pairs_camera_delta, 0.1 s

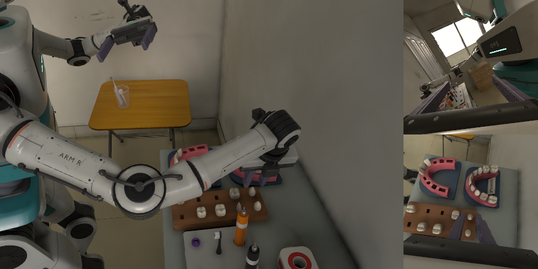R 140 125 863, -7 53 85, 99 -8 13, 32. L -225 -237 909, -6 65 -76, -95 19 24, 128. Base. Camera 690, 2 -80 -60

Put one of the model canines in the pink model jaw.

R: position x=+0 y=+3 z=+3
